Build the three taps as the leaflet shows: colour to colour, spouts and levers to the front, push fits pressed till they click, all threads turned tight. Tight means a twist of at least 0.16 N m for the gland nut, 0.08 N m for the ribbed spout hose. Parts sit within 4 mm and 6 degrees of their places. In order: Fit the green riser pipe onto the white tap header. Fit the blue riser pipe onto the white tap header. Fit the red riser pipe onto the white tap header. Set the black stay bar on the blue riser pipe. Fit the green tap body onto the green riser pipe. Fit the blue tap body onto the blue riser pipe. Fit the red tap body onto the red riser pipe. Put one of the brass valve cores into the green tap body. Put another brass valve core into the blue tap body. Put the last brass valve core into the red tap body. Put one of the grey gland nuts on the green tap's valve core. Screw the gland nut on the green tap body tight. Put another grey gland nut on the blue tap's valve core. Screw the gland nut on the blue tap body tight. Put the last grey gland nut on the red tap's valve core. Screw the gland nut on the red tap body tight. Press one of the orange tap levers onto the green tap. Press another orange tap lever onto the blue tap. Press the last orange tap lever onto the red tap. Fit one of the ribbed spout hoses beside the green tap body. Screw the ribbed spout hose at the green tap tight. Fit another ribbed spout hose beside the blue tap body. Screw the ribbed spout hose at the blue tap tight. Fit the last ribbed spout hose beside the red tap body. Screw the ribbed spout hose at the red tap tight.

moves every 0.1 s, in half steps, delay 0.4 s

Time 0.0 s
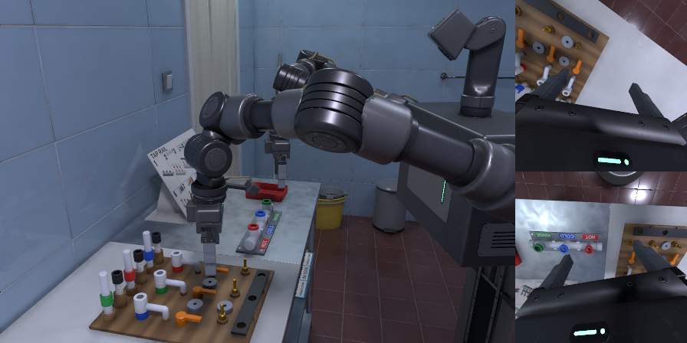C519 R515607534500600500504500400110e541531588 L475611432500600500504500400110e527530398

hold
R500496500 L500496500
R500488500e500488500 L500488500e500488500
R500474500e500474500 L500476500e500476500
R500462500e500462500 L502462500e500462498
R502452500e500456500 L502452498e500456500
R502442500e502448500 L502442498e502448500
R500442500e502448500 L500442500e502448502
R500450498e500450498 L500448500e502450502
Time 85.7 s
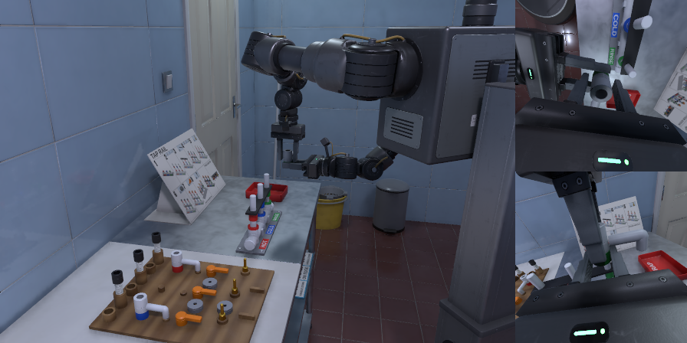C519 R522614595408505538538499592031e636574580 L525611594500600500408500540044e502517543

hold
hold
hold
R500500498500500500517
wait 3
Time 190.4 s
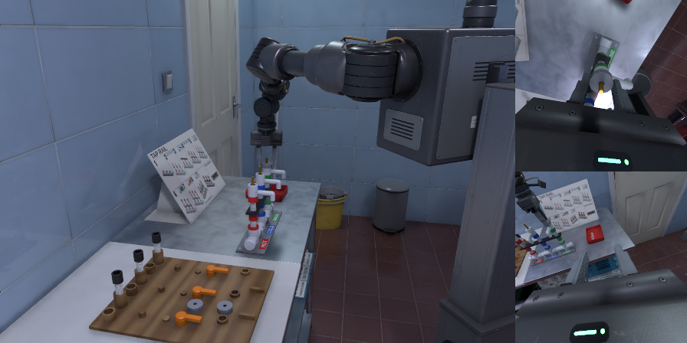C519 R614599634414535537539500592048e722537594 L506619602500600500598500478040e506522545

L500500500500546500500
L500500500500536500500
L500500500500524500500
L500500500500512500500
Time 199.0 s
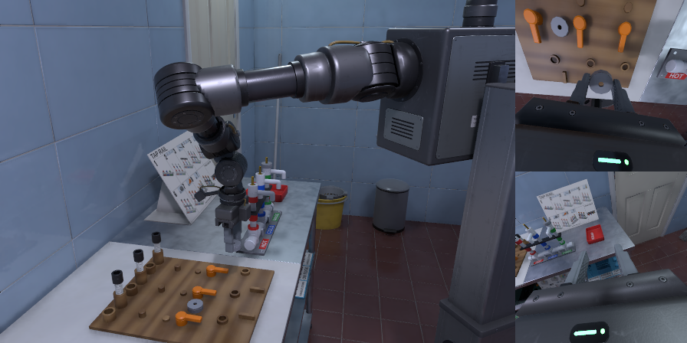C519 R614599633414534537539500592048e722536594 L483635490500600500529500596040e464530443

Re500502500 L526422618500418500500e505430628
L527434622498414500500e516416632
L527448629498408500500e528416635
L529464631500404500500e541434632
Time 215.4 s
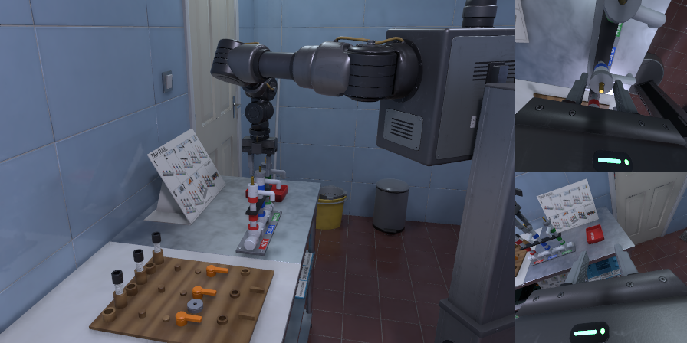C519 R614599634414535537539500592048e722537594 L500618576500600500597500475047e482522525

L502498502500372500500e502500502
L502500500500374500500e501500504
L500500500500374500500e501496504
L500500500500372500500e501498504
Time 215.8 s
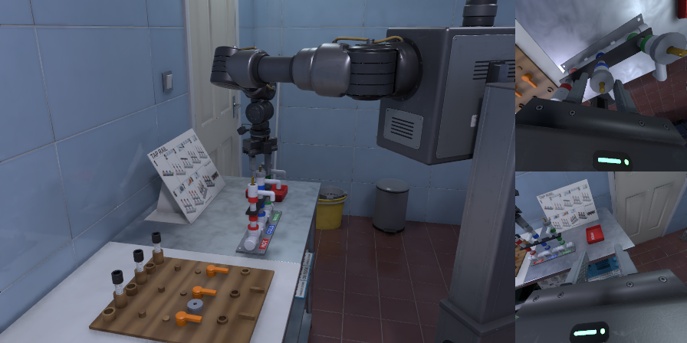C519 R614599634414535537539500592048e722536594 L500619576500600500576500565047e482525524

L500500500500374500500
L500500500500372500500e502498502
L500500500500372500500
L500498500500372500500e502490500
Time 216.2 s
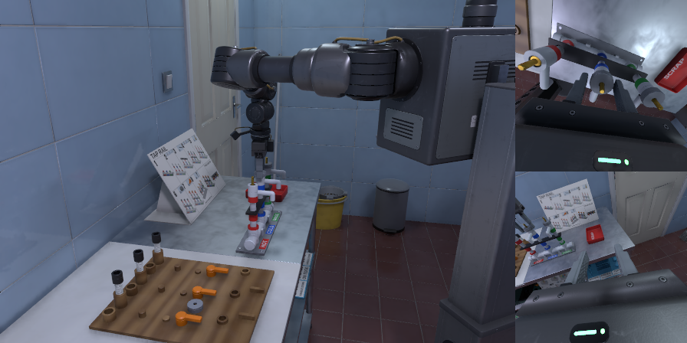C519 R614599634414535537539500592048e722537594 L501619576500600500511500599047e482525524

L500500500500374498500
L500498500500372500500e502494502
L498500500500384500500
L500500500500426500500
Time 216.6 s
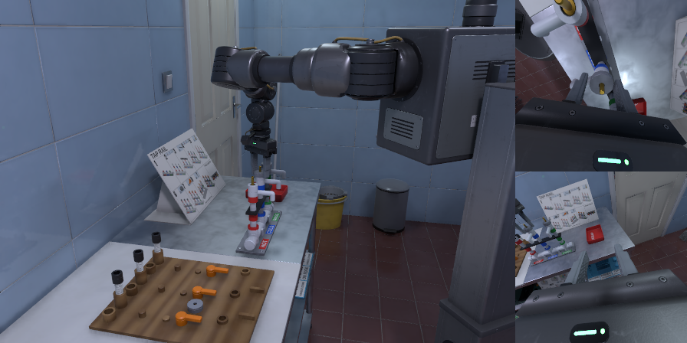C519 R614599634414534537539500592048e722536594 L500618576500600500425500566047e482525524

hold
L500500500500494500500
hold
hold
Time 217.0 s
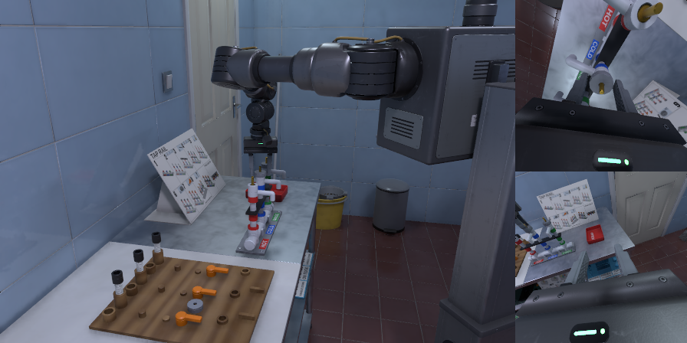C519 R614599634414534537539500592048e722536594 L501618577500600500401500488047e482525524

L500500500500502500460
L500500500500500500460
L500500500500500500460
L500500498500500500460
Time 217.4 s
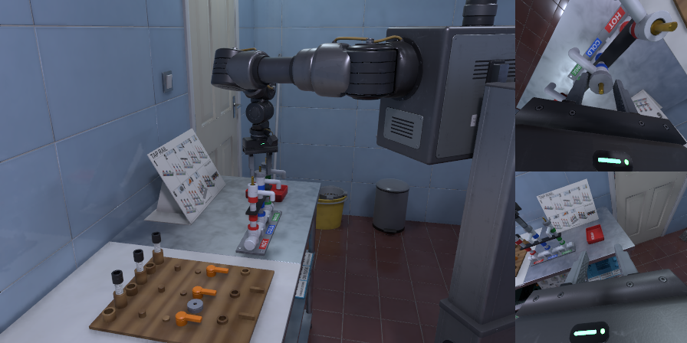C519 R614599634414535537539500592048e722536594 L500619576500600500403500474047e482526524

hold
L500500500500530500500e502488500
L500500500500576500500
L502500498500612500500
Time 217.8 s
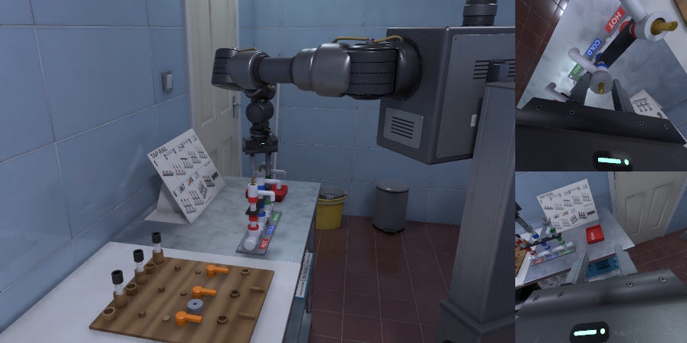C519 R614599634414535537539500592048e722536594 L500618577500600500403500474040e482526524

L500500498500624500500e505474505
L500500498500628500500
L500500498500628500500
L500500498500628500500
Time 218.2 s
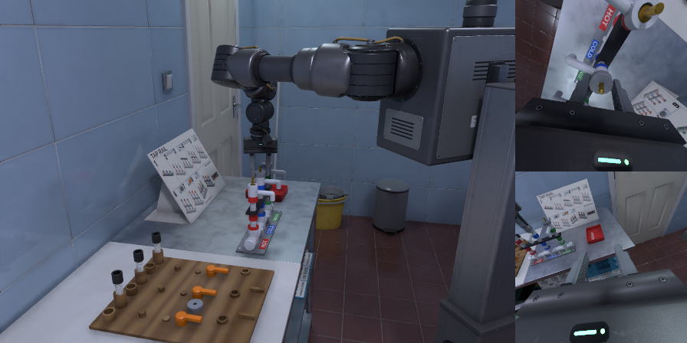C519 R614599633414535537539500592048e722537594 L500618577500600500400500495040e482524524

L500500498498628500500e510476510
L500500498500626500500
L500500498500626500500
L500500498500626500500e503490503
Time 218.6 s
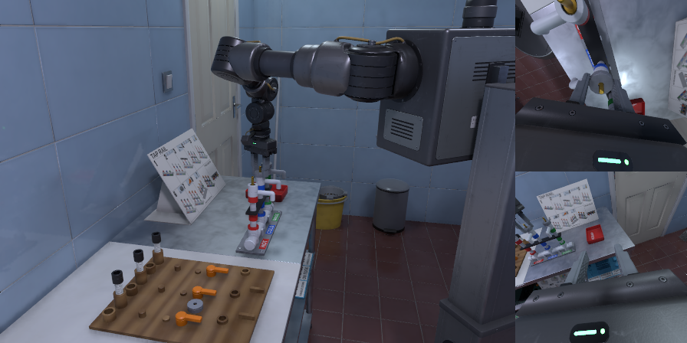C519 R614599634414535537539500592048e722537594 L500619576500600500439500579040e483520525

L500500498500628500500e500500500
L500500498500626500500
L498500498500628500500e500502500
L500500498500628500500e500500500
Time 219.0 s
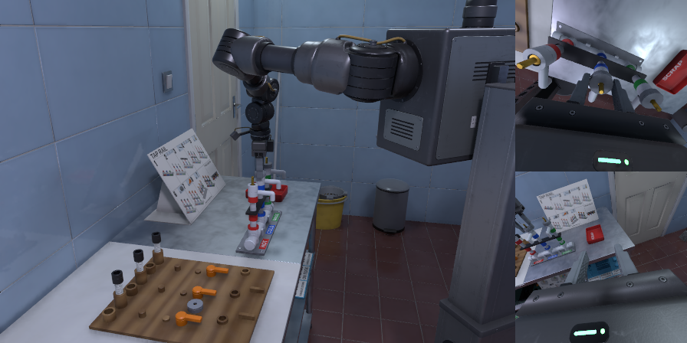C519 R614599634414535537539500592048e722537594 L500619576500600500519500598040e484516527

L500500498500628500500e497504497
L498500498500628500500e500504500
L498500498500626500500e500502500
L498500498500608500500
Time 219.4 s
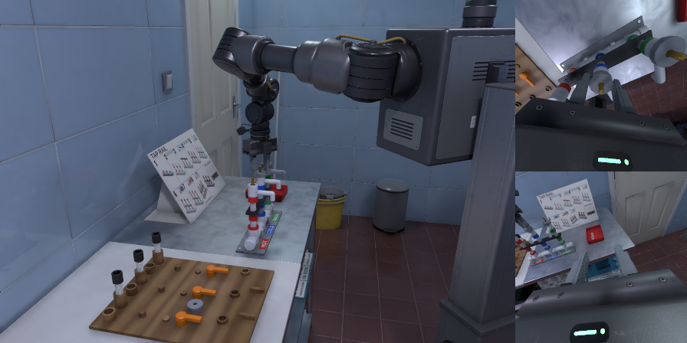C519 R614599634414535537539500592048e722537594 L500619576500600500581500559040e485515527

L500500500500576502500e502498502
L500498500500552500500e497506497
L498498500500544500500
L498498500500542500500
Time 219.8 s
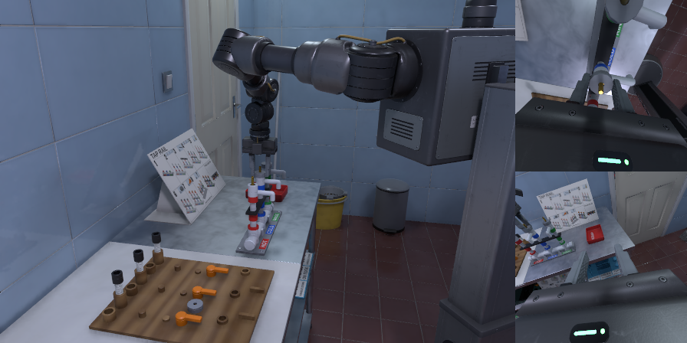C519 R614599634414535537539500592048e722537594 L500619576500600500595500468040e485515527

L500498498500542500500
L500498500500562500500e500502500
L500498500500592500500
L500498500500586500500
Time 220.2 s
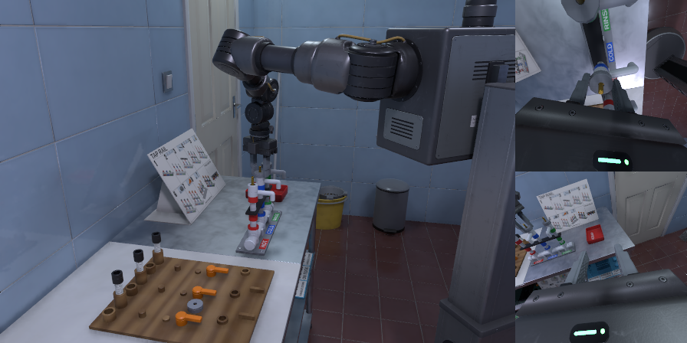C519 R614599634414535537539500592048e722536594 L500619576500600500576500435040e485516527

L500498500500550500500
hold
hold
hold
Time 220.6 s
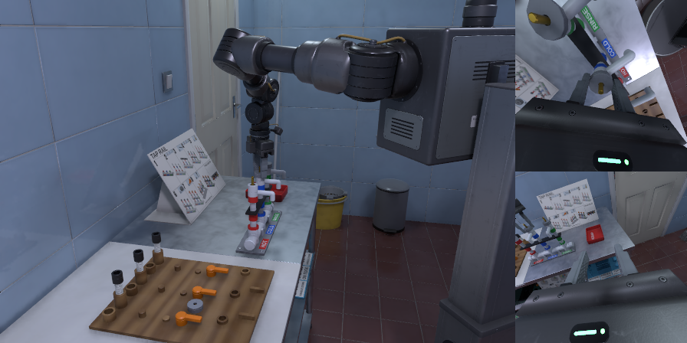C519 R614599634414535537539500592048e722536594 L500619576500600500538500407040e485515527

hold
hold
hold
hold
L498496498500500500510
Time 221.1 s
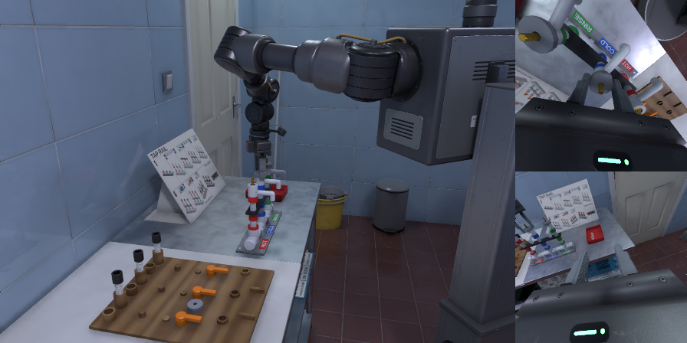C519 R614599634414535537539500592048e722536594 L500619577500600500526500403040e486514528

L498496498500500500507
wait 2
L500500498500490500500
L500502500500448500500
L500502500500404500500
L500500500500380500500
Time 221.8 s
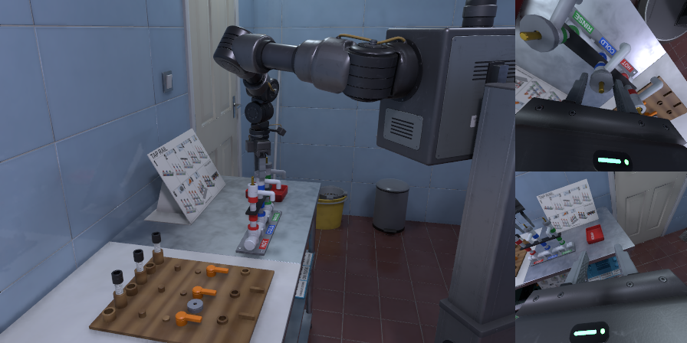C519 R614599634414535537539500592048e722536594 L500618576500600500526500403047e485514528

L500500498500374500500
L500500498500374500500
L501500496500374500500
L502500498500372500500
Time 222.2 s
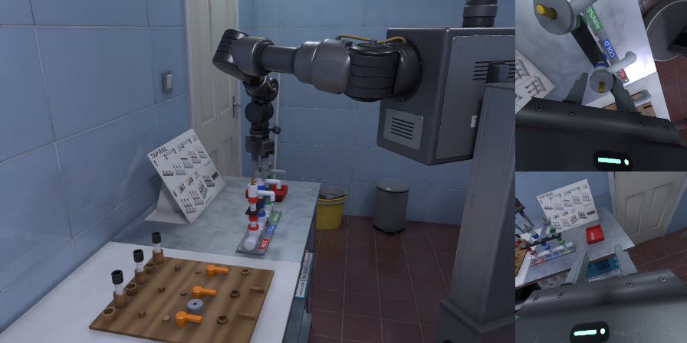C519 R614599634414535537539500592048e722536594 L500618576500600500563500422047e484516527

L502500500500372500500
L500500498500372500500e496518499
L500500500500372500500
L502500500500374500500e501500504
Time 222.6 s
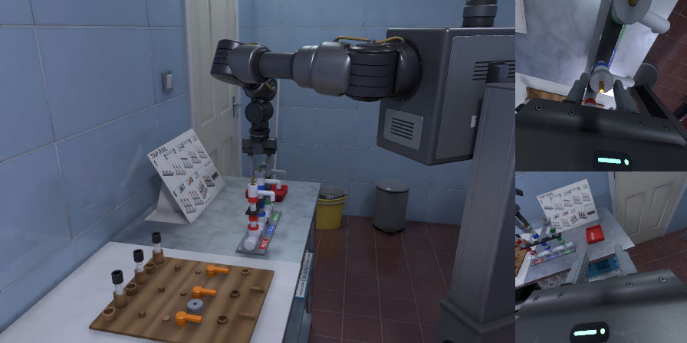C519 R614599633414535537539500592048e722536594 L500618576500600500600500496047e482521525

L502502498500372500500e501498506
L502498500500374500500e501492504
L502498500500374500500
L500498500500374500500e501496504
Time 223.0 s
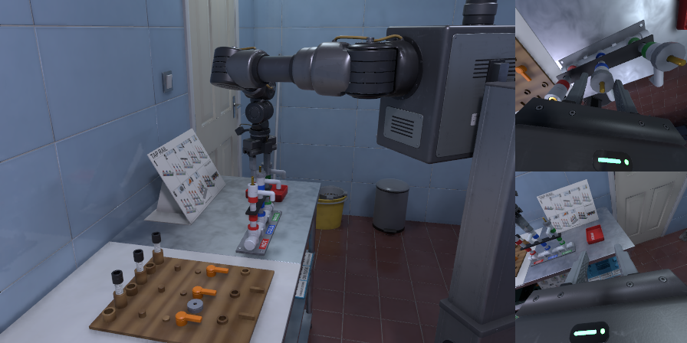C519 R614599634414534537539500592048e722536595 L500618576500600500568499573047e481525523

L500500500500372500500
L500500502500372500500e503496505
L502502500500372498500
L500500500500372500500e502494502
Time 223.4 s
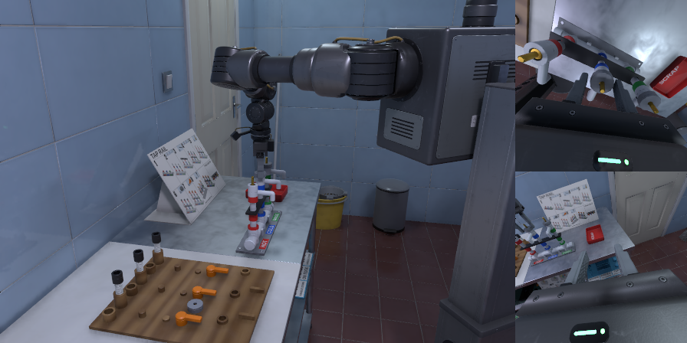C519 R614599634414534537539500592048e722536594 L501618576500600500490500600047e482525524

L500500500500372500500
L500498502500374500500e503492505
L500498500500384498500
L498498500500424500500e501492504
